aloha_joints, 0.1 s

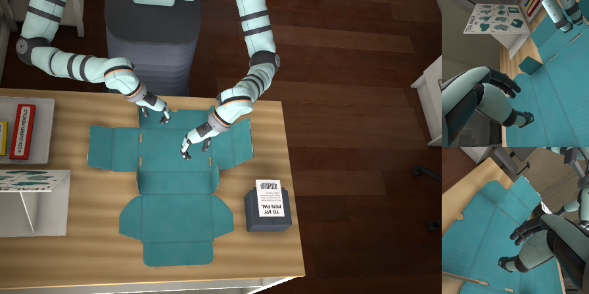R joints 52 31 -40 110 81 -86 17, 463 0 104, 9 3 -100, 30 95 6, 34, tips 13 16 105, 18 64 105, 3 62 105. L joints 53 29 -18 92 84 -94 -8, 592 110 142, 26 4 -96, -34 94 -5, 39, tips 13 -12 105, 18 -64 106, 3 -63 105. Torso joints 207. Base. Camera 1066 -64 1221, -40 21 -89, 7 98 19
[0.918, 0.511, -0.322, 1.613, 1.463, -1.647, -0.132, 0.48, 0.013, -0.012, 0.105, 0.018, -0.064, 0.106, 0.003, -0.063, 0.105, 0.905, 0.544, -0.704, 1.915, 1.416, -1.497, 0.302, 0.42, 0.013, 0.016, 0.105, 0.018, 0.064, 0.105, 0.003, 0.062, 0.105, 0.207, 0.000, 0.000, 0.000]

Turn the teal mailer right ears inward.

[0.984, 0.411, -0.393, 1.493, 1.377, -1.582, -0.274, 0.34, 0.013, -0.021, 0.103, 0.018, -0.054, 0.104, 0.003, -0.058, 0.104, 0.858, 0.588, -0.687, 1.972, 1.472, -1.486, 0.203, 0.30, 0.013, 0.021, 0.104, 0.018, 0.059, 0.105, 0.003, 0.060, 0.105, 0.208, 0.000, 0.000, 0.000]
